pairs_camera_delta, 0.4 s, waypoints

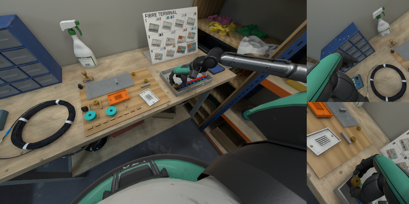R 128 -97 567, -2 58 81, -76 -54 37, 29, tips 15 25 124, 23 69 125, 7 70 126, -10 40 61, -22 41 54. L -464 -77 122, -1 57 82, 45 73 -51, 96, tips 15 12 123, 21 -106 124, 4 -106 125, -13 -107 122, -28 -104 102. Base. Head -18 52. Camera 1364, 2 -57 -82

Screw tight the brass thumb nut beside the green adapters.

R: position x=+2 y=-2 z=+1 rotation rx=+0.7 ry=-24.1 rz=-33.1 grip=+1 thumb thumb_x=+0 thumb_y=-1 thumb_z=+1 index index_x=+0 index_y=+0 index_z=+0 middle middle_x=+0 middle_y=+0 middle_z=+0 ring ring_x=+0 ring_y=+0 ring_z=+2 little little_x=+0 little_y=-1 little_z=+4 | L: position x=+0 y=+0 z=+0 | base forward=+0 left=+0 turn_left=+0.0
